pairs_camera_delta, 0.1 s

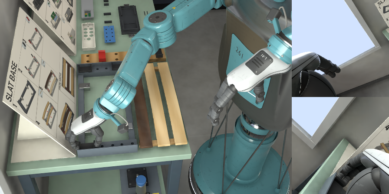R -175 142 1135, -2 70 72, -99 8 -10, 41, tips 14 19 124, 20 75 125, 4 76 125. L 183 19 766, -2 69 72, 89 -32 33, 96, tips 15 12 123, 21 -106 124, 4 -106 125. Base. Camera 961, 2 -69 -72

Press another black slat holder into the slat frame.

R: position x=+0 y=+4 z=+4 rotation rx=+0.3 ry=+0.2 rz=-0.3 grip=-15 thumb thumb_x=+2 thumb_y=+22 thumb_z=-5 index index_x=+0 index_y=-15 index_z=-3 middle middle_x=+0 middle_y=-8 middle_z=-2 | L: position x=-2 y=+1 z=+0 rotation rx=+0.0 ry=+0.1 rz=+0.0 | base forward=+0 left=+0 turn_left=+0.0
